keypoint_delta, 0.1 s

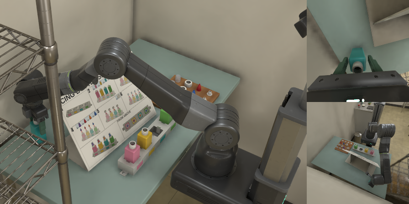R -376 1169 1175, 0 100 0, 66 0 -75, 62. Base. Camera 1242, 4 65 76, 100 -6 0

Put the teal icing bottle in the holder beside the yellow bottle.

R499500501528500469474500529 B500500500
